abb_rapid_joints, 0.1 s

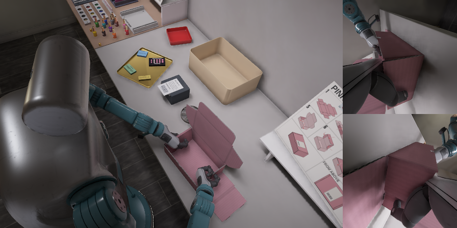R joints 23 50 -53 102 60 -7 -92, 501 -178 40, 89 7 -44, -11 99 -6, 0, tips 20 35 108, 20 48 107, 6 45 62. L joints 26 26 -61 110 -2 -49 -24, 454 30 35, 72 15 -68, -17 99 4, 16, tips 13 -32 123, 21 -65 125, 4 -62 124. Torso joints 304. Base. Camera 135 -437 1030, 28 51 -81, 88 -48 1
T_ROB_R: MoveAbsJ [23.5,50.2,-52.6,102.0,59.6,-7.0,-92.5], vmax, fine, tool0;
T_ROB_R: g_MoveTo 0.0;
T_ROB_R: Set_thumb [19.8,34.8,107.6];
T_ROB_R: Set_index [19.8,48.0,107.3];
T_ROB_R: Set_middle [6.1,45.2,62.3];
T_ROB_L: MoveAbsJ [26.4,25.8,-61.2,110.2,-2.2,-48.6,-23.6], vmax, fine, tool0;
T_ROB_L: g_MoveTo 16.0;
T_ROB_L: Set_thumb [13.1,-32.1,122.7];
T_ROB_L: Set_index [21.0,-64.5,125.0];
T_ROB_L: Set_middle [4.1,-61.7,123.8];
Set_torso [303.6];
Set_base [0.0,0.0,0.0];

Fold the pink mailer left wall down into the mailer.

T_ROB_R: MoveAbsJ [26.4,51.3,-58.1,100.8,61.8,-1.9,-94.3], vmax, fine, tool0;
T_ROB_R: Set_thumb [21.0,57.6,91.1];
T_ROB_R: Set_index [23.7,31.0,92.2];
T_ROB_R: Set_middle [6.4,44.9,63.0];
T_ROB_L: MoveAbsJ [26.5,25.9,-61.0,109.9,-2.1,-48.5,-23.6], vmax, fine, tool0;
T_ROB_L: g_MoveTo 0.0;
T_ROB_L: Set_thumb [16.1,-51.1,116.7];
T_ROB_L: Set_index [20.0,-44.5,118.0];
T_ROB_L: Set_middle [4.1,-53.7,121.7];
